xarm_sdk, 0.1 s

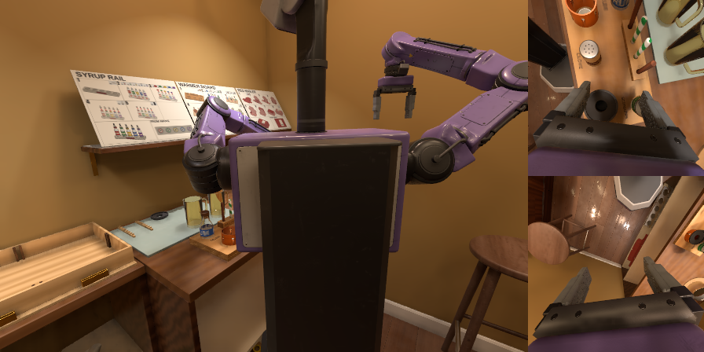R 379 -314 424, 0 0 -100, 0 100 0, 94. L 469 148 127, -29 39 -88, 80 59 0, 88. Base. Camera -479 62 428, 97 8 -23, 7 -100 -4
right.set_servo_cartesian([378.6, -313.8, 424.3, 179.9, 0.0, -179.9])
right.set_gripper_position(850)
left.set_servo_cartesian([468.5, 147.7, 126.8, -179.9, -28.7, 126.4])
left.set_gripper_position(792)
base.move(0.0, 0.0, 0.0)

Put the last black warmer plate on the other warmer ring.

right.set_servo_cartesian([378.7, -313.0, 424.4, 179.9, 0.0, -179.9])
left.set_servo_cartesian([475.8, 211.3, 144.5, -179.7, -30.7, 125.3])
base.move(-0.2, 0.0, 0.0)
